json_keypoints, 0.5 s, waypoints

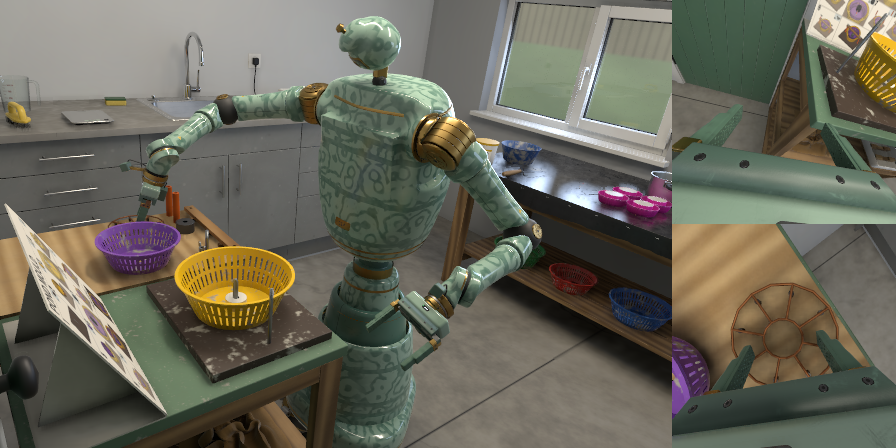R 545 -446 44, 30 -16 -94, -45 -89 0, 87. L 365 388 34, 86 -18 -48, -13 -98 13, 110. Base. Camera 1075 932 677, -64 -66 -40, -74 66 9
{"right": {"points": [508.6, -427.3, 156.8, 569.2, -398.5, 44.0, 520.7, -493.5, 44.0]}, "left": {"points": [262.0, 409.6, 91.7, 356.5, 324.4, 42.4, 373.3, 452.1, 25.1]}, "base": [0.0, 0.0, 0.000]}

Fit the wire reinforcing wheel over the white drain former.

{"right": {"points": [516.7, -429.5, 136.7, 577.6, -400.8, 24.0, 528.9, -495.8, 24.0]}, "left": {"points": [262.2, 409.6, 91.6, 356.7, 324.3, 42.3, 373.5, 452.1, 25.0]}, "base": [0.1, 0.1, 0.000]}
